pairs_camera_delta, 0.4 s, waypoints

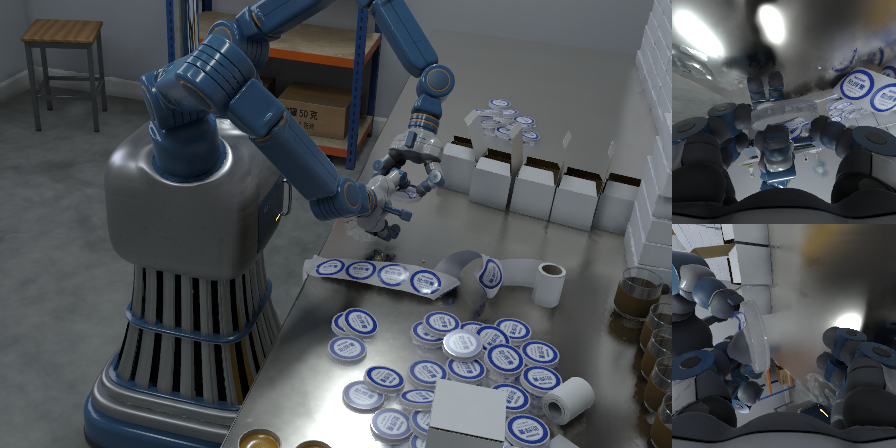R 116 -38 1557, 54 2 84, -32 93 18, 69, tips 0 -47 115, 15 45 117, -15 45 117. L 140 -74 1552, -28 95 -15, 85 18 -49, 53, tips 0 35 108, 17 -35 110, -15 -48 114. Camera 803, 6 -87 -49

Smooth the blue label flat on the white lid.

R: position x=+0 y=-3 z=+7 rotation rx=-0.1 ry=+0.0 rz=+0.0 grip=+1 thumb thumb_x=+0 thumb_y=-1 thumb_z=+0 index index_x=+0 index_y=+0 index_z=+0 middle middle_x=+0 middle_y=+1 middle_z=+1 | L: position x=+0 y=+0 z=-1 grip=-15 thumb thumb_x=+0 thumb_y=-7 thumb_z=-4 index index_x=-1 index_y=+8 index_z=-2 middle middle_x=+0 middle_y=+0 middle_z=+0
